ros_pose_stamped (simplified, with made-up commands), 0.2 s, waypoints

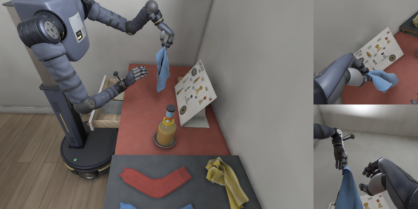R 456 27 1027, 90 39 19, 3 -49 87, 25, tips 15 27 125, 21 67 125, 4 67 125, -13 68 121, -27 70 109. L 576 106 1153, -2 -11 -99, -99 12 0, 0, tips 15 -38 125, 21 -51 126, 4 -49 126, -12 -47 121, -27 -49 109. Base. Camera 492 -847 1572, 5 73 -69, 100 1 8
right_pose: {position: {x: 0.4562, y: 0.0271, z: 1.0274}, orientation: {x: 0.468, y: 0.433, z: 0.727, w: 0.256}}
right_gripper: {position: 0.0247}
right_thumb: {thumb_x: 0.0151, thumb_y: 0.0271, thumb_z: 0.1245}
right_index: {index_x: 0.0211, index_y: 0.0665, index_z: 0.1250}
right_middle: {middle_x: 0.0041, middle_y: 0.0671, middle_z: 0.1251}
right_ring: {ring_x: -0.0126, ring_y: 0.0676, ring_z: 0.1213}
right_little: {little_x: -0.0273, little_y: 0.0695, little_z: 0.1093}
left_pose: {position: {x: 0.5759, y: 0.1056, z: 1.1527}, orientation: {x: 0.663, y: -0.747, z: 0.034, w: 0.041}}
left_gripper: {position: 0.0000}
left_thumb: {thumb_x: 0.0146, thumb_y: -0.0377, thumb_z: 0.1252}
left_index: {index_x: 0.0209, index_y: -0.0505, index_z: 0.1257}
left_middle: {middle_x: 0.0036, middle_y: -0.0493, middle_z: 0.1259}
left_ring: {ring_x: -0.0122, ring_y: -0.0468, ring_z: 0.1213}
left_little: {little_x: -0.0272, little_y: -0.0493, little_z: 0.1090}
base: {forward: 0.0000, left: 0.0000, turn_left: 0.000}

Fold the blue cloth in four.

right_pose: {position: {x: 0.4462, y: 0.0171, z: 1.0024}, orientation: {x: 0.537, y: 0.414, z: 0.714, w: 0.175}}
right_gripper: {position: 0.0243}
right_thumb: {thumb_x: 0.0152, thumb_y: 0.0281, thumb_z: 0.1233}
right_index: {index_x: 0.0211, index_y: 0.0668, index_z: 0.1255}
right_little: {little_x: -0.0272, little_y: 0.0694, little_z: 0.1093}
left_pose: {position: {x: 0.5759, y: 0.1036, z: 1.1567}, orientation: {x: 0.576, y: -0.815, z: 0.032, w: 0.049}}
left_thumb: {thumb_x: 0.0162, thumb_y: -0.0559, thumb_z: 0.1192}
left_index: {index_x: 0.0203, index_y: -0.0406, index_z: 0.1214}
left_middle: {middle_x: 0.0042, middle_y: -0.0439, middle_z: 0.1231}
left_little: {little_x: -0.0271, little_y: -0.0493, little_z: 0.1090}
base: {forward: -0.0001, left: 0.0000, turn_left: 0.000}
